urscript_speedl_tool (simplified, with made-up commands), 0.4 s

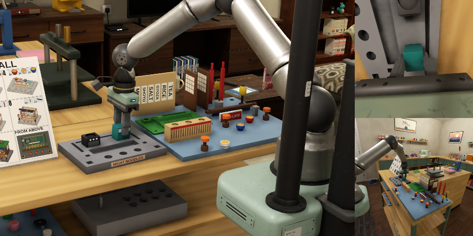R -147 648 1619, -5 100 -3, -57 -1 82, 35. Base. Camera 701, 1 35 94, 100 -4 0

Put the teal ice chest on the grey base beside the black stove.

speedl(in_tool([0.005, 0.001, 0.029, 0.00, -0.10, 0.00]), a=5)
rq_move(255)
set_base([0.000, 0.000, 0.000])
